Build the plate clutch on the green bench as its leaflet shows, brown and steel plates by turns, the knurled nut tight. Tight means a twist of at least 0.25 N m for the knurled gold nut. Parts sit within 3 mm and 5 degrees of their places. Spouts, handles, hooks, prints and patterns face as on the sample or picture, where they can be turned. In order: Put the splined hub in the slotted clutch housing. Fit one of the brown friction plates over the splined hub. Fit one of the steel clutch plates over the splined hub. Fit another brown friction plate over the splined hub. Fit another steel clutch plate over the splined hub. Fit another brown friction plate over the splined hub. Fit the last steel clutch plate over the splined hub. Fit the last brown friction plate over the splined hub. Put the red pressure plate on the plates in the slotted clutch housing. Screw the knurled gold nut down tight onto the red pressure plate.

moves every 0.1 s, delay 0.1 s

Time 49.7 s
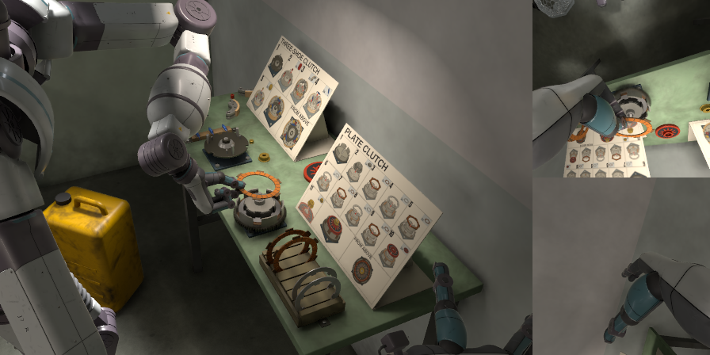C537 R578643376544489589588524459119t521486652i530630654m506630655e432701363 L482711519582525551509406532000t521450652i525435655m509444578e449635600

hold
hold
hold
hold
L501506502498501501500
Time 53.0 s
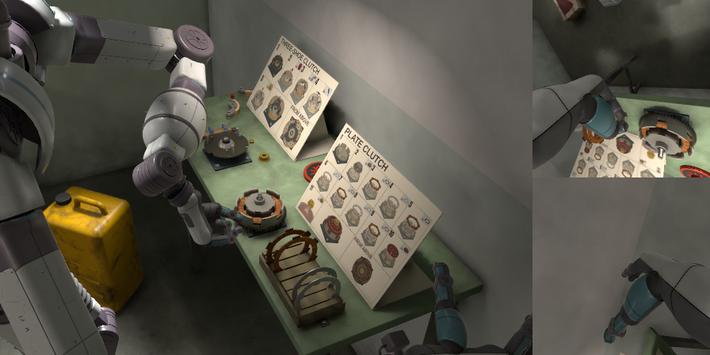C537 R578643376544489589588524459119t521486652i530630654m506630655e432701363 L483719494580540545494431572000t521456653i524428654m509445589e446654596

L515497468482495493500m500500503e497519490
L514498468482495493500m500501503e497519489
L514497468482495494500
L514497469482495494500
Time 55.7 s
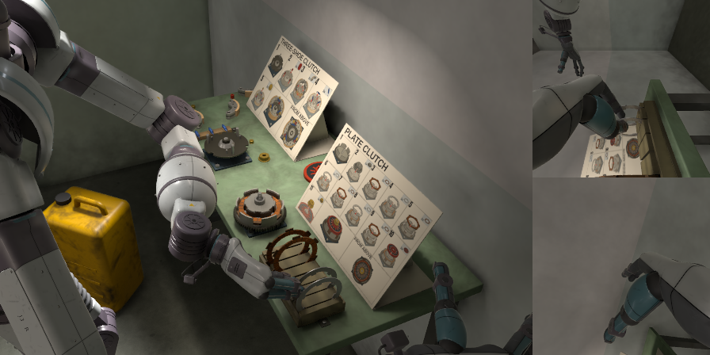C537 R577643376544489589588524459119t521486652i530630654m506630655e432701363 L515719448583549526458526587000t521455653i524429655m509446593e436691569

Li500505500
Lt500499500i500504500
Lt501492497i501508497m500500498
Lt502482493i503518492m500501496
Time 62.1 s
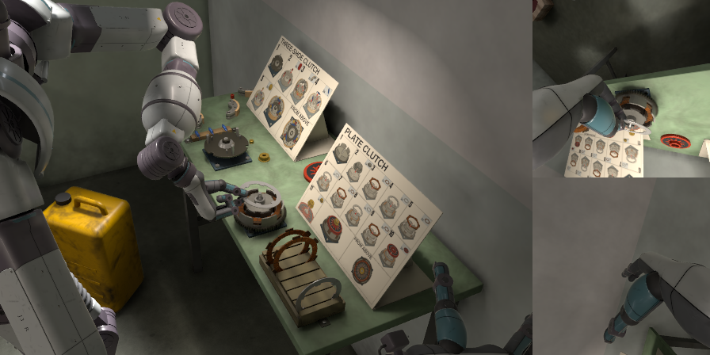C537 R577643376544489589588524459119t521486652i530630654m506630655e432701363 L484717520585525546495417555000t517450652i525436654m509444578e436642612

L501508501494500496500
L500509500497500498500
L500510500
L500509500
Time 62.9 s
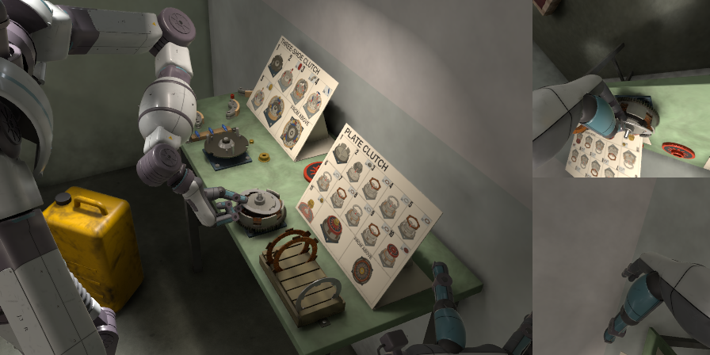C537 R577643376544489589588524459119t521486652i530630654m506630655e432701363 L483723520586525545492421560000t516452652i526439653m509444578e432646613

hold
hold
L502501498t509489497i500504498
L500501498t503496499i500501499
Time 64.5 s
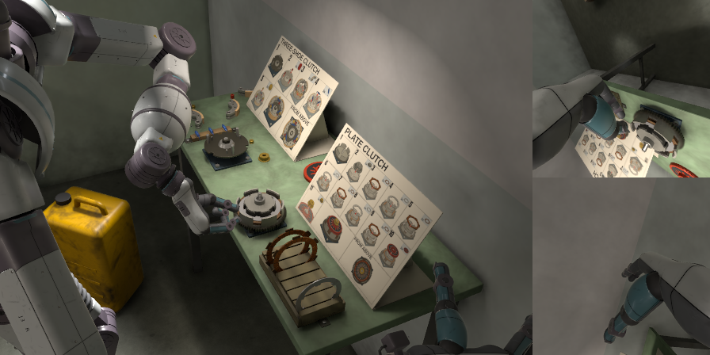C537 R578643376544489589588524459119t521486652i530630654m506630655e432701363 L480717502581538543481447583000t521456653i524428655m509446591e431656609

L510492477481495497500t501500501e495514496
L509493477481495498500e495514495
L510492477481494497500e495516494
L510493477481494497500
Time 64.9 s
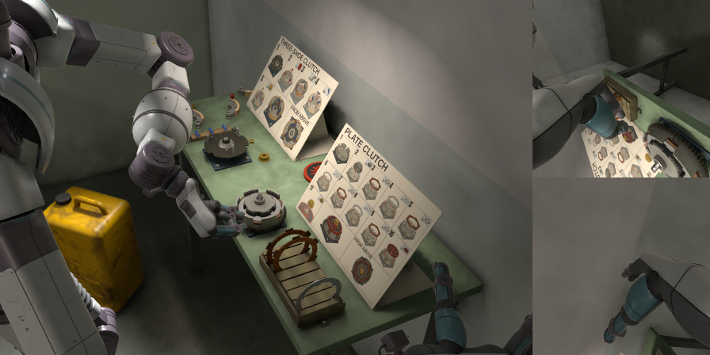C537 R578643376544489589588524459119t521486652i530630654m506630655e432701363 L484714492579547539471473592000t521456654i524428655m509446592e429663607

L510494477482495497500
L510493477482495498500
L510493477482495498500
L510493477481495497500e493520489
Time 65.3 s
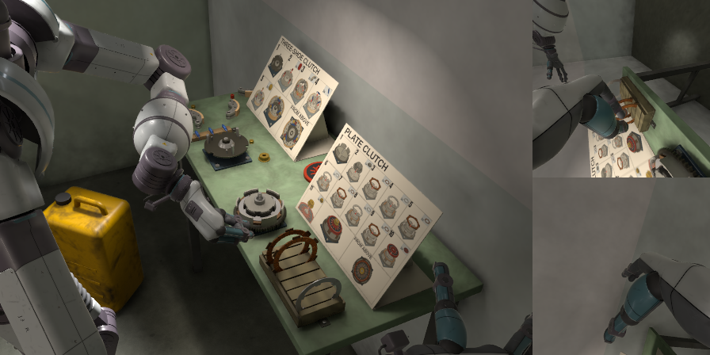C537 R577643376544489589588524459119t521486652i530630654m506630655e432701363 L488711482577555532463498593000t521456654i524428655m509446592e427671603

L510493478482494497500
L510494480483495497500
L514500486486496498500
L519505495490497498500
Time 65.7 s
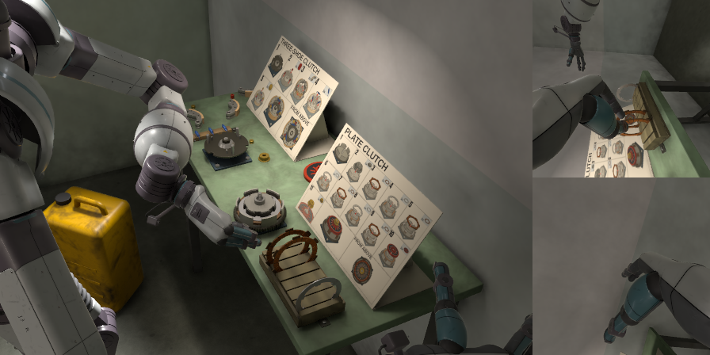C537 R577643376544489589588524459119t521486652i530630654m506630655e432701363 L493710474576560524456521587000t521456654i524428655m509446592e424680598

L520508502e496501501
L518510506498500499500e498496504
L515509507e499496505
L510509506e499499504
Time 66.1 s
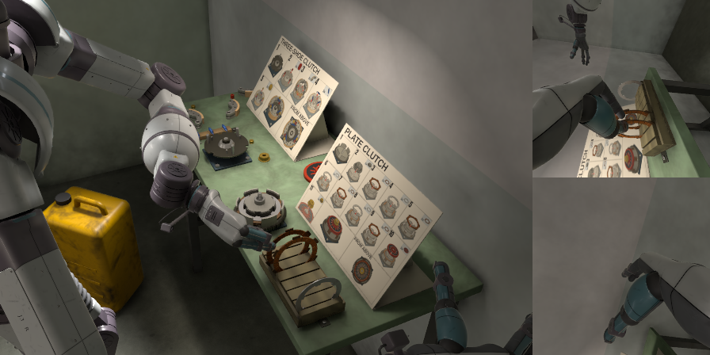C537 R578643376544489589588524459119t521486652i530630654m506630655e432701363 L501713475577560522455526586000t521456654i524428655m509446592e423680598

L506504503
hold
hold
hold
hold
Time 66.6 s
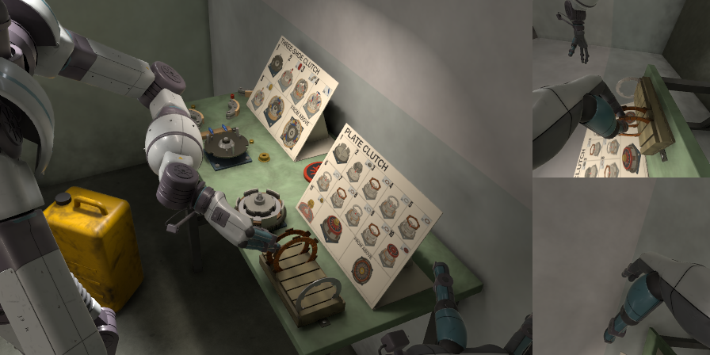C537 R577643376544489589588524459119t521486652i530630654m506630655e432701363 L502714476577560522455526586000t521456654i524428655m509446592e423679599

L498502498t500497500i500502500
L496503496t500494500i501505500
Lt500494500i501505500
Lt500495500i501506500
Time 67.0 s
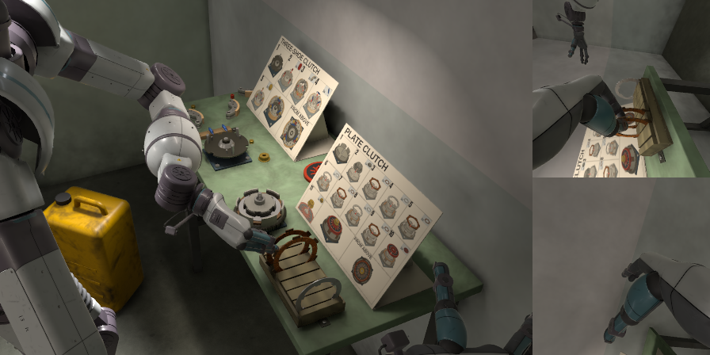C537 R578643376544489589588524459119t521486652i530630654m506630655e432701363 L501715475577560522455526586000t521453654i525431655m509446592e423681598

L500500500t501491497i501508497m500500499
Lt502480492i503519492m500500496
Lt504470486i505528486
L500498500t503476490i504522490m500500496
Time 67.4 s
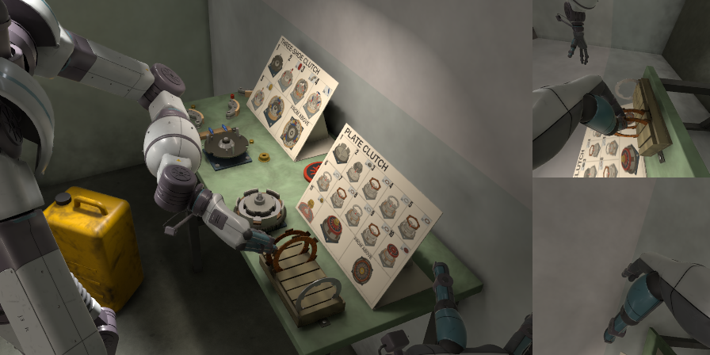C537 R578643376544489589588524459119t521486652i530630654m506630655e432701363 L501715475577560522455526586000t521450653i525434655m509446589e423681598

L500490500t503484494i503515494m500500496
L500481499t502486495i501514494m500500496
L500473499t502482493i501517492m500500496e510488502
L500471501501500500500t502485494i501514494m500500496e512484503
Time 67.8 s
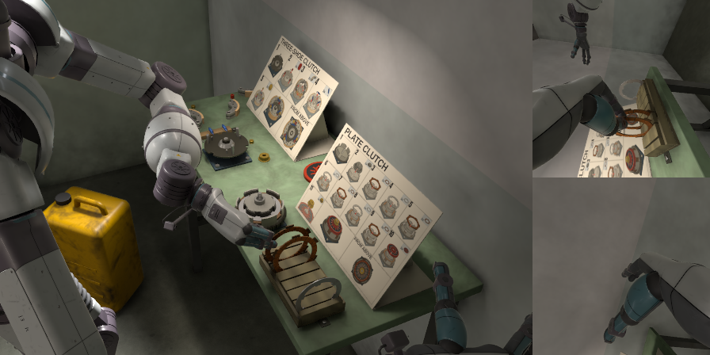C537 R577643376544489589588524459119t521486652i530630654m506630655e432701363 L501708475577560522455526586000t521450653i526433655m509446584e425678598

L498474506505502501500m500500496e514478506
L495482511511504503500t502486495m500500496
L494490514515505504500t503484494i503516493m500499497
L493496516517505504500t503480493i503519492
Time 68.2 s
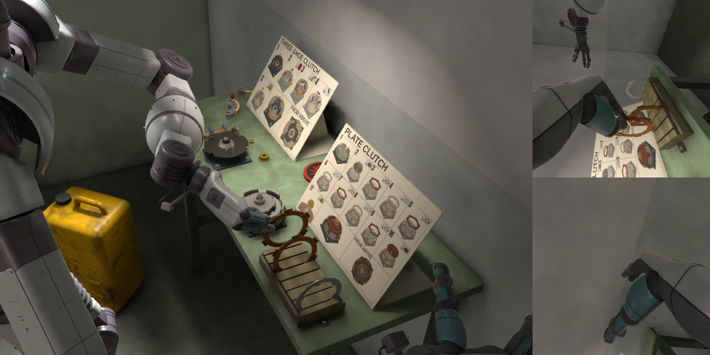C537 R578643376544489589588524459119t521486652i530630654m506630655e432701363 L500700479577559526459513590000t521450653i525433654m509445579e431668602

L492501517518506504500t504477491i504523490
L492501518518506505500t504473488i505526488e513469508
L492501518518506505500t505470487i506529486e514469506
L492500518518506505500t506467484i507532483e513471504
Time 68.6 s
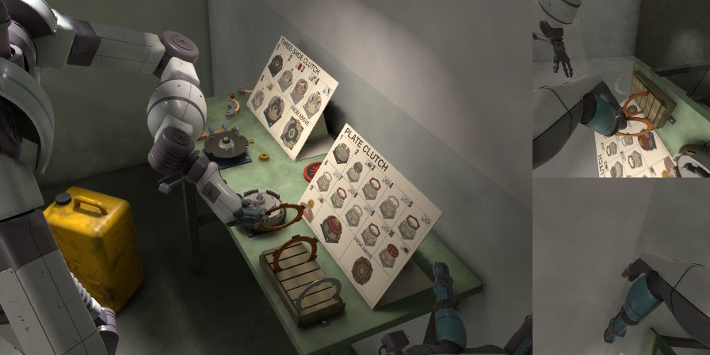C537 R577643376544489589588524459119t521486652i530630654m506630655e432701363 L496700487576555534468487594000t521450652i525433654m509445579e436656605

L492502518518505505500t506468485e512474503
L492500518518505505500
L492500517518506505500
L492501517518506505500
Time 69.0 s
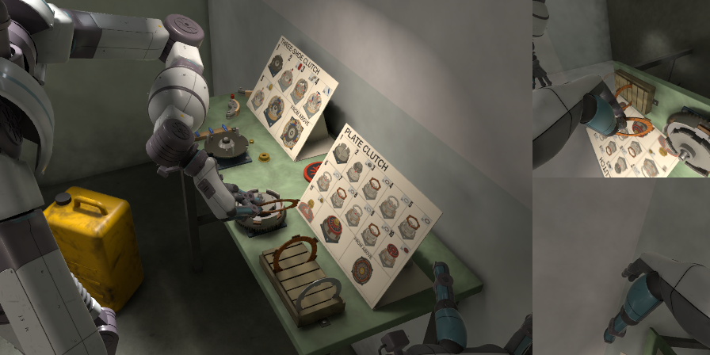C537 R578643376544489589588524459119t521486652i530630654m506630655e432701363 L493700495577549541477461589000t520449652i525434654m509445579e440645606

L492501518518505505500
L492501518518505505500
L492501517518506505500e512478496
L492501517518506505500e512478495
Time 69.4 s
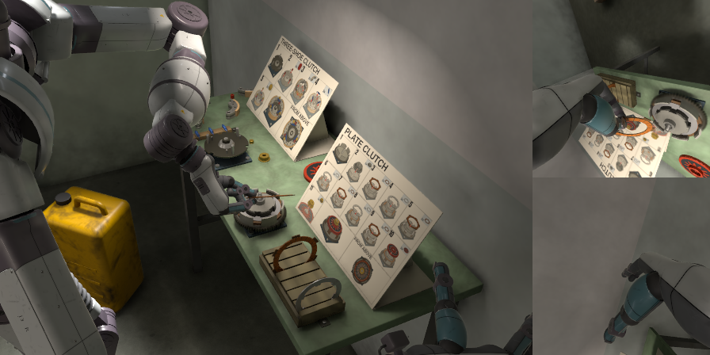C537 R578643376544489589588524459119t521486652i530630654m506630655e432701363 L489701502578543546488438577000t520449652i525434654m509445579e444636606

L492501518518505504500e511481494
L492501518518505504500
L491501518518505505500
L491501518518505505500
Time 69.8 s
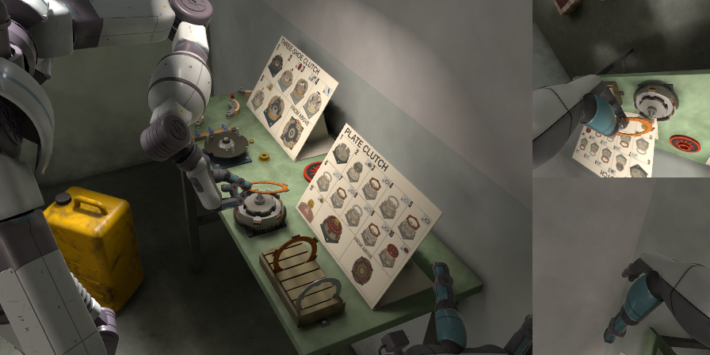C537 R578643376544489589588524459119t521486652i530630654m506630655e432701363 L486701510580535549498419559000t520449652i525434654m509445579e448629604

L492501518518506504500
L492504517518505504500
L494514513515504503500
L496526509510503502500e507508489
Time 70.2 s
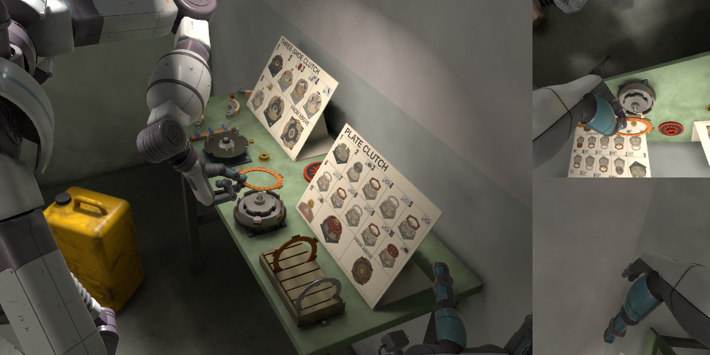C537 R577643376544489589588524459119t521486652i530630654m506630655e432701363 L483703517583526550507408537000t520449652i525434654m509445579e451625601

L498529505505501501500t507470486i506529485
L499522501i506530485
L499513500i506529485
Lt505477490i504523489m500499499
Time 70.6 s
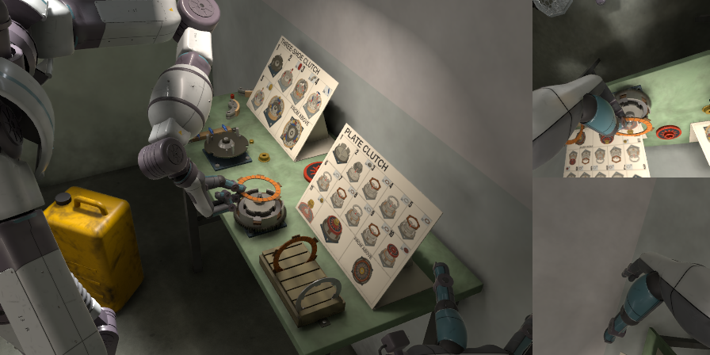C537 R578643376544489589588524459119t521486652i530630654m506630655e432701363 L482712519583525550508406533000t521449652i525433654m509445579e452630599

Lt505484494i503517493m500499498
L500500500500500501500t504487495i502514494
Lm500501500
Lm500500501
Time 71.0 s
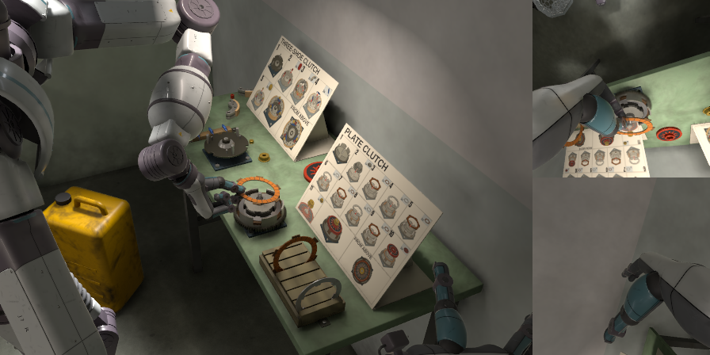C537 R577643376544489589588524459119t521486652i530630654m506630655e432701363 L482712519583525550509406533000t521450652i526433654m509444577e452630599

hold
hold
L501506501498502500500
L501513502496504501500
L501515503496504501500t504484494i501516494
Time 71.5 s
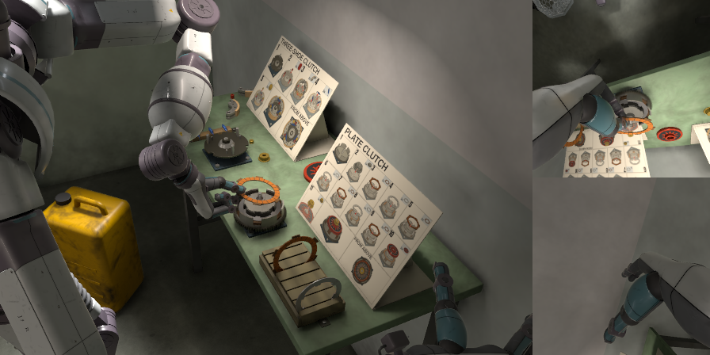C537 R578643376544489589588524459119t521486652i530630654m506630655e432701363 L483714519583526549509407535000t522450652i526433654m509444578e450631601

L501512502497503500500t504480493i502519492
L500511501t505481493i503518492
L500510500t504485495i502514495
L500510499
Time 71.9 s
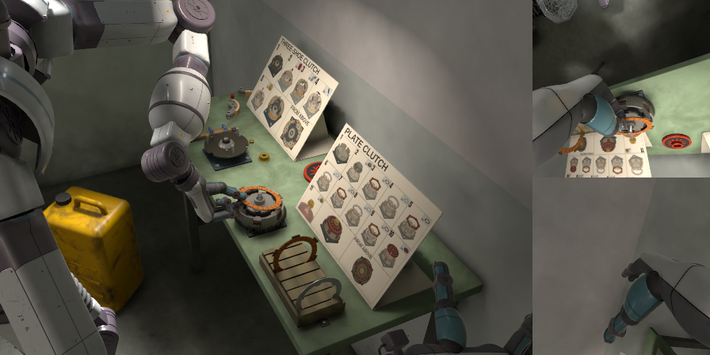C537 R577643376544489589588524459119t521486652i530630654m506630655e432701363 L483720519585528545511408537000t522450653i526434654m509444578e448633603

L500509499
L499506500
hold
hold
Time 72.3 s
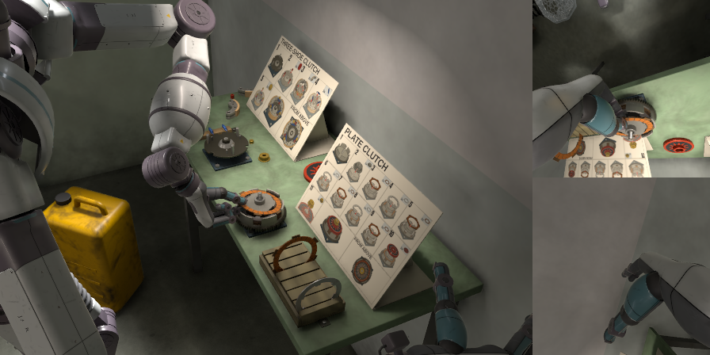C537 R578643376544489589588524459119t521486652i530630654m506630655e432701363 L483723519585528545511408537000t521451653i525434654m509444578e448635602

hold
Lt504489496i502510496
L498500499t501496499i500503499
L494500497t500501500i500499500
L490500495e503502496
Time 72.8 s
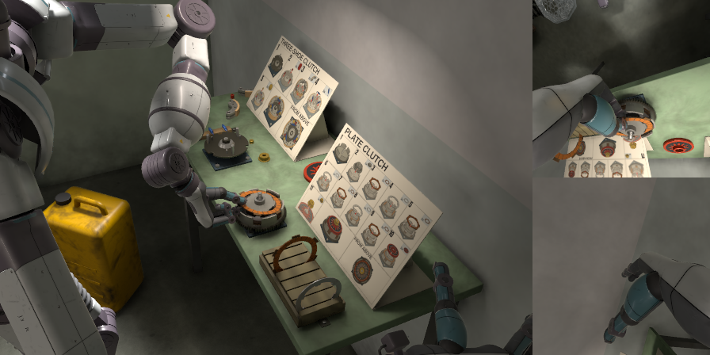C537 R578643376544489589588524459119t521486652i530630654m506630655e432701363 L482723519585528545511408537000t521452653i525433655m509444578e448635602

L487498494i500499500e504502495
L486496492t500501500
L487493486497499500500t500502500i499498500
L491490480493497498500t500503500m500500502
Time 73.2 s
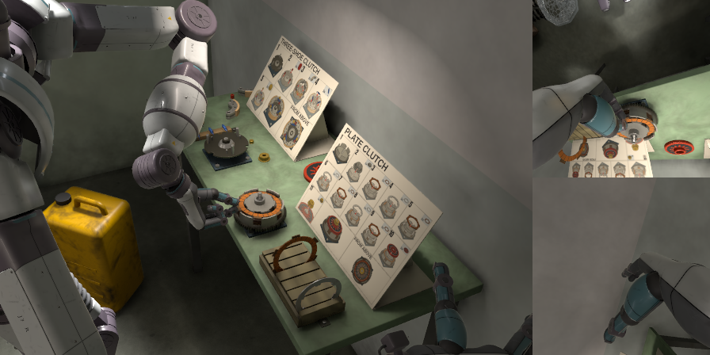C537 R577643376544489589588524459119t521486652i530630654m506630655e432701363 L477721515585529544511409539000t521453653i525431655m509444578e449637600

L500492473488496497500i500497500m500500505
L510496468485495496500m500502506
L515497466483495495500i500498500m500502509e501515492
L515497465482495494500t501501500m500501505e501516491
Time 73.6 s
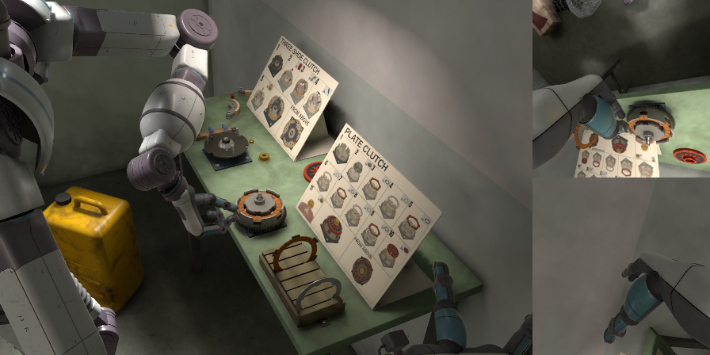C537 R577643376544489589588524459119t521486652i530630654m506630655e432701363 L479719503583534544503418557000t521455653i524428655m509446585e450643596

L515497465482495494500e499518491
L515497465481495495500m500500505e498521491
L515497465481495495500e498521490
L515497465482495494500e498522489
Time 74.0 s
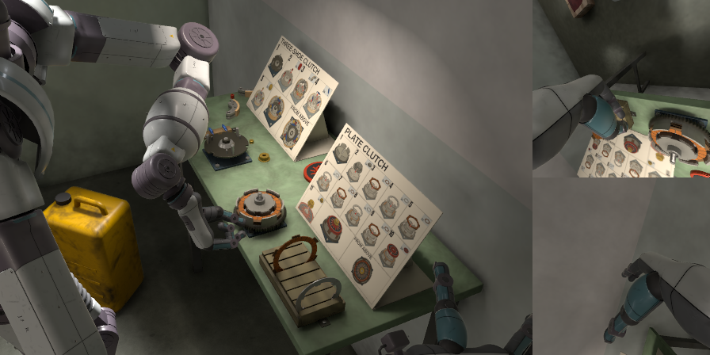C537 R577643376544489589588524459119t521486652i530630654m506630655e432701363 L485718488582540542492436576000t522456653i524428655m509446592e450651592

L516497465482495494500e497523487
L515497465482495494500e496524487
L515498465482495494500e496525486
L515497465482495494500e495525485
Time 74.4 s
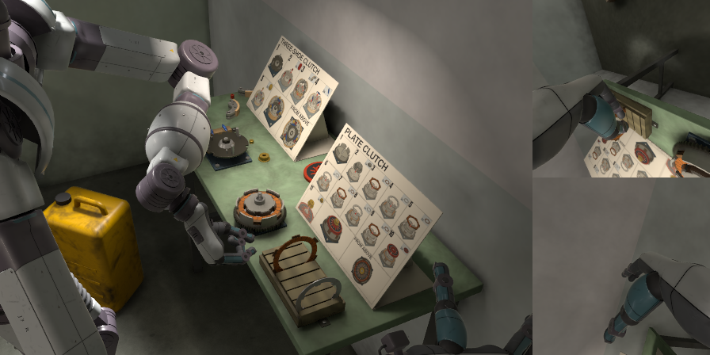C537 R578643376544489589588524459119t521486652i530630654m506630655e432701363 L491716473581544539480458589000t522456653i524428655m509446593e449661586

L515498465481495494500e495526484
L515497465481495494500e494527482
L515498465482495494500e493527481
L515497465482495494500e493526478
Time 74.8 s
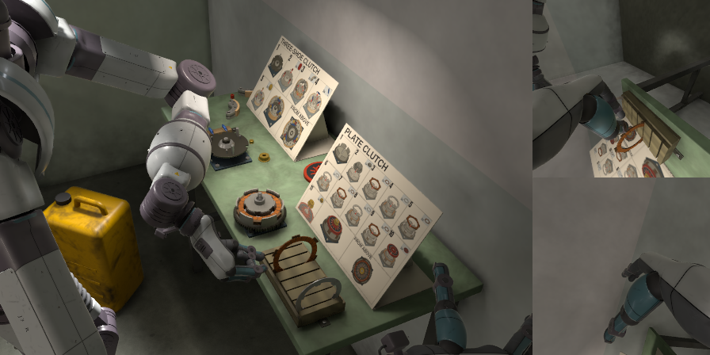C537 R578643376544489589588524459119t521486652i530630654m506630655e432701363 L497715458581547534470484594000t522456653i524428655m509446593e447672577

L514498465482495494500e492527477
L514498465482495494500e491528476
L515497465482495493500e491527474
L515498468483496494500e491524475
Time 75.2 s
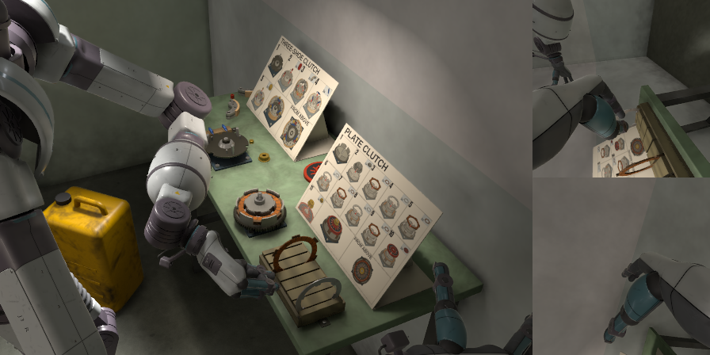C537 R578643376544489589588524459119t521486652i530630654m506630655e432701363 L503714443582549528462511592000t522456653i524428655m509446593e444683567

L518503477487497495500e493518482
L522506489491498496500e495510490
L522508500495499498500e498502499
L520509506498500499500e500498504
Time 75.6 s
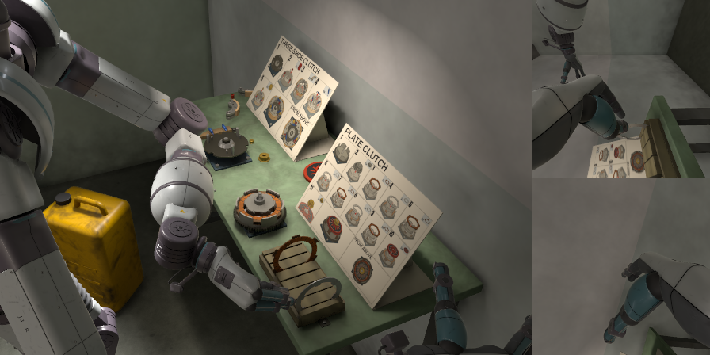C537 R578643376544489589588524459119t521486652i530630654m506630655e432701363 L511716437583550524459526588000t522456653i524428655m509446593e442688561

L516508508e500497505
L512506506e500498504
L507503503e500498503
hold
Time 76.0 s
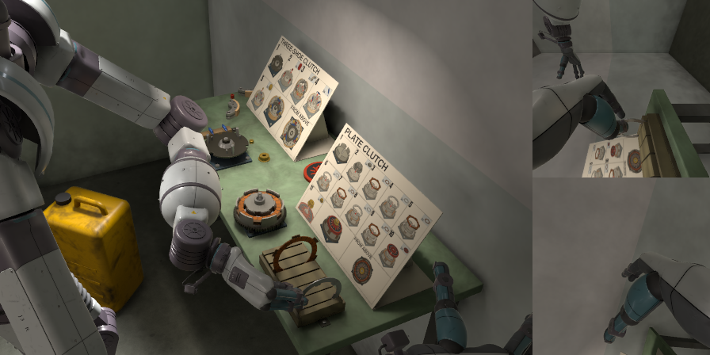C537 R578643376544489589588524459119t521486652i530630654m506630655e432701363 L517719440584549524459526588000t522456653i524428655m509446593e442687563

hold
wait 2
L502501501t500497500i500502500
L505501501t500496500i500504500
hold
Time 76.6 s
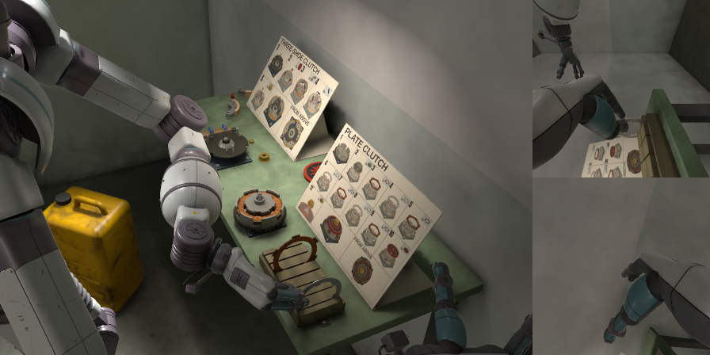C537 R577643376544489589588524459119t521486652i530630654m506630655e432701363 L517719440584549524460526588000t522455653i524429655m509446593e442687563

L502500500t500501500i501504500
Li501504500
Lt500497499i500502499
Lt501485495i501511495m500500498
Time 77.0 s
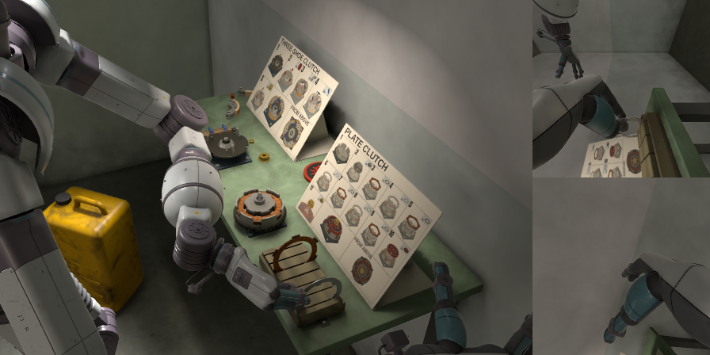C537 R577643376544489589588524459119t521486652i530630654m506630655e432701363 L518719440584549524460526588000t521456653i525434655m509446593e442687563

L500498500t503473490i504521490m500501496
L500490500t504468487i505526487
L500480499t505467485i506528485m500500496
L500472499m500500496e510488502
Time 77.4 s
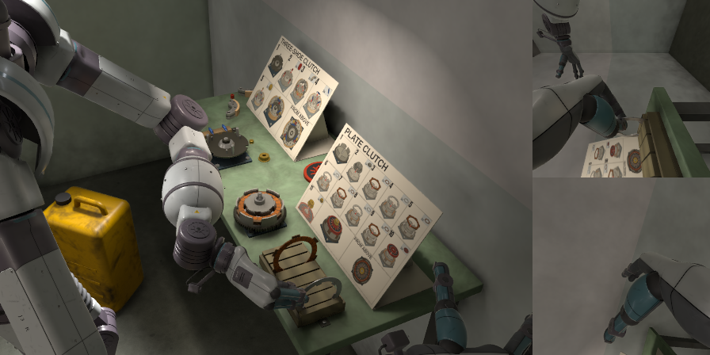C537 R578643376544489589588524459119t521486652i530630654m506630655e432701363 L518717440584549524460526588000t521451652i525436653m509447589e443686563

L500468499t505471487i505527486m500500496e512486502
L500461500t504477491i504521490m500500496e514483502
L500453500t505474489i505524488m500500496e515481501
L501446500t505471487i505528486m500500496e517477501
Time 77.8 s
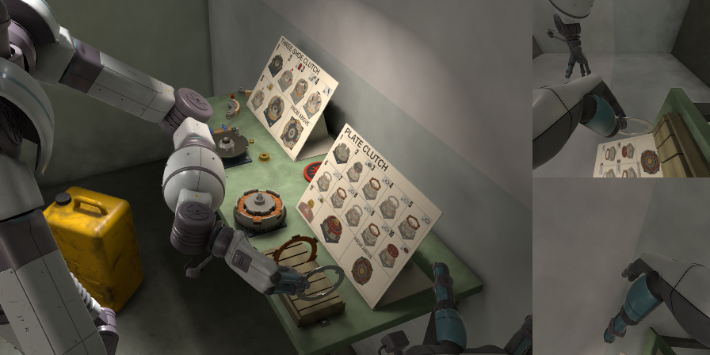C537 R578643376544489589588524459119t521486652i530630654m506630655e432701363 L518702440584549524460526588000t520451652i526436653m509446583e448679564

L500446501t506469485i506529484m500499497e517475501
L497453508504501501500m500499498e517472506
L493464516509502502500t506469486m500498498e515469513
L489484526514503504500e509470521
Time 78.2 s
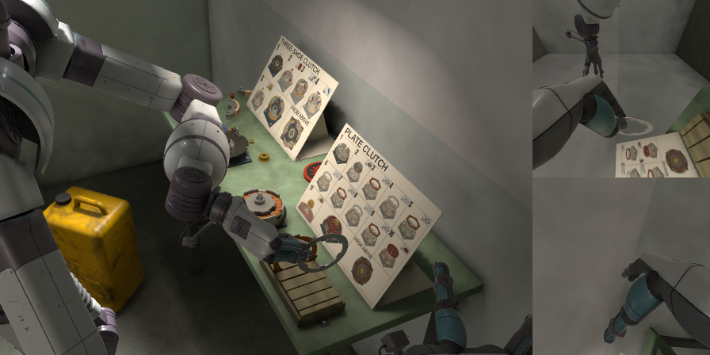C537 R578643376544489589588524459119t521486652i530630654m506630655e432701363 L517681442584549524461523589000t520451652i525436653m509445580e455667567

L487501531516505505500e504472526
L485511534518505506500e500474528
L485512535518505506500e500474526
L485511534518505506500e500473524
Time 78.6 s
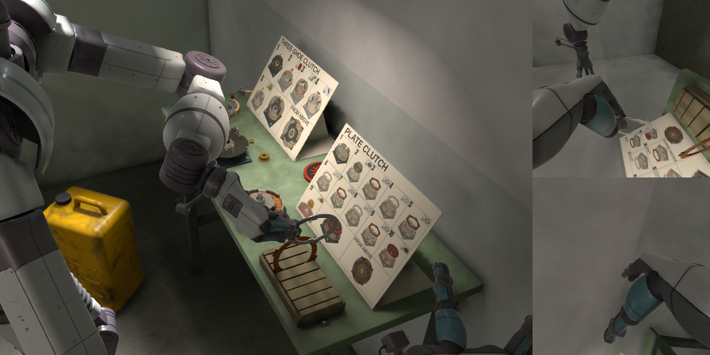C537 R578643376544489589588524459119t521486652i530630654m506630655e432701363 L511681455583548530467499594000t520451652i525436653m509444579e456656578

L485513534519505506500e499474522
L485512534519505506500e498475520
L485511534518505506500e498474519
L485513535518504506500
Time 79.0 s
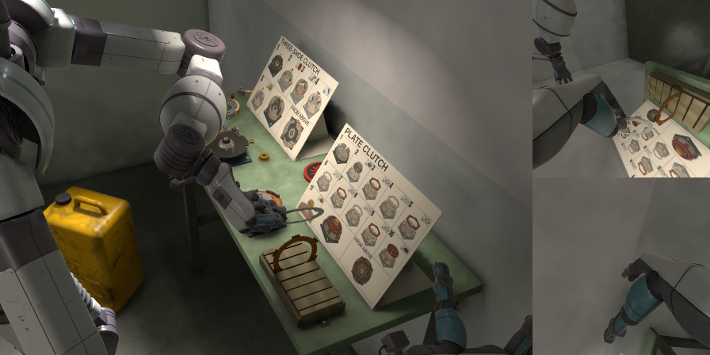C537 R578643376544489589588524459119t521486652i530630654m506630655e432701363 L505685469582545536475471593000t520451652i525436653m509444579e455645588

L485512535518504506500
L485512534519505506500
L485513534519505507500
L485513534518504506500t508469486i506528485e497478512
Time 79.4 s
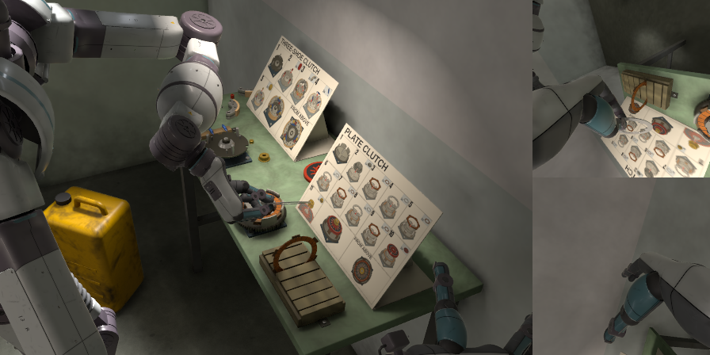C537 R578643376544489589588524459119t521486652i530630654m506630655e432701363 L499690484582540541485446583000t520451652i525436653m509444579e453637594

L485512535518504506500
L485512535519505506500
L485513534519505506500
L485513535518504506500
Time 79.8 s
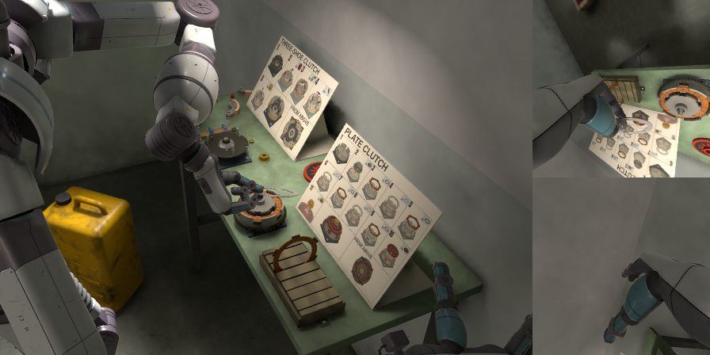C537 R577643376544489589588524459119t521486652i530630654m506630655e432701363 L492695498583535544496426567000t521451652i525436653m509444579e452629599

L485512535518504506500
L484513535519504506500e499486505
L485515533518504506500e500488503
L488523526514503505500
